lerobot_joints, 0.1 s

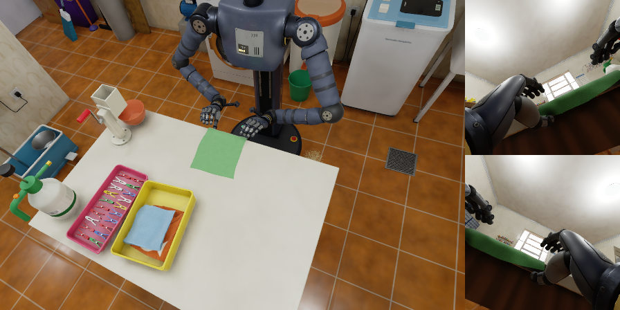R joints 0 42 -68 109 -113 -70 128, 393 -106 884, 95 25 -20, 20 0 98, 62, tips 15 8 124, 21 85 125, 4 86 125, -12 86 122, -27 88 109. L joints 36 34 -112 105 -92 -97 119, 401 60 881, 95 -26 -18, -19 0 -98, 57, tips 15 -11 125, 21 -83 125, 4 -83 125, -13 -83 122, -28 -85 109. Torso joints 700. Base. Camera 1043 398 1879, -45 -30 -84, -38 92 -12
{"right_j1.pos": -0.3, "right_j2.pos": 41.6, "right_j3.pos": -67.6, "right_j4.pos": 109.3, "right_j5.pos": -112.8, "right_j6.pos": -70.0, "right_j7.pos": 127.8, "right_grip.pos": 65, "right_thumb_x.pos": 14.9, "right_thumb_y.pos": 8.3, "right_thumb_z.pos": 124.2, "right_index_x.pos": 21.1, "right_index_y.pos": 85.2, "right_index_z.pos": 125.2, "right_middle_x.pos": 3.7, "right_middle_y.pos": 85.9, "right_middle_z.pos": 125.3, "right_ring_x.pos": -12.4, "right_ring_y.pos": 85.8, "right_ring_z.pos": 121.9, "right_little_x.pos": -27.3, "right_little_y.pos": 87.8, "right_little_z.pos": 109.3, "left_j1.pos": 36.1, "left_j2.pos": 34.0, "left_j3.pos": -112.1, "left_j4.pos": 105.2, "left_j5.pos": -91.5, "left_j6.pos": -97.1, "left_j7.pos": 119.3, "left_grip.pos": 59, "left_thumb_x.pos": 15.0, "left_thumb_y.pos": -10.9, "left_thumb_z.pos": 124.5, "left_index_x.pos": 21.0, "left_index_y.pos": -82.9, "left_index_z.pos": 125.2, "left_middle_x.pos": 3.9, "left_middle_y.pos": -82.6, "left_middle_z.pos": 125.1, "left_ring_x.pos": -12.7, "left_ring_y.pos": -83.4, "left_ring_z.pos": 121.9, "left_little_x.pos": -27.6, "left_little_y.pos": -85.5, "left_little_z.pos": 109.1, "t1.pos": 700.4, "forward.pos": 0.0, "left.pos": 0.0, "turn_left.pos": 0.0}

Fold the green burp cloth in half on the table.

{"right_j1.pos": -0.1, "right_j2.pos": 41.4, "right_j3.pos": -67.6, "right_j4.pos": 109.0, "right_j5.pos": -113.0, "right_j6.pos": -70.2, "right_j7.pos": 128.0, "right_grip.pos": 64, "right_thumb_x.pos": 14.5, "right_thumb_y.pos": 7.4, "right_thumb_z.pos": 124.0, "right_index_x.pos": 21.0, "right_index_y.pos": 85.3, "right_index_z.pos": 125.2, "right_middle_x.pos": 3.8, "right_middle_y.pos": 85.4, "right_middle_z.pos": 124.8, "right_ring_x.pos": -12.4, "right_ring_y.pos": 86.0, "right_ring_z.pos": 121.9, "right_little_x.pos": -27.1, "right_little_y.pos": 87.8, "right_little_z.pos": 109.3, "left_j1.pos": 36.1, "left_j2.pos": 34.0, "left_j3.pos": -112.1, "left_j4.pos": 105.2, "left_j5.pos": -91.5, "left_j6.pos": -97.0, "left_j7.pos": 119.2, "left_grip.pos": 59, "left_thumb_x.pos": 15.1, "left_thumb_y.pos": -11.0, "left_thumb_z.pos": 124.5, "left_index_x.pos": 21.0, "left_index_y.pos": -83.1, "left_index_z.pos": 125.2, "left_middle_x.pos": 3.9, "left_middle_y.pos": -82.8, "left_middle_z.pos": 125.1, "left_ring_x.pos": -12.7, "left_ring_y.pos": -83.5, "left_ring_z.pos": 121.9, "left_little_x.pos": -27.7, "left_little_y.pos": -85.6, "left_little_z.pos": 109.1, "t1.pos": 700.3, "forward.pos": 0.0, "left.pos": 0.0, "turn_left.pos": 0.0}
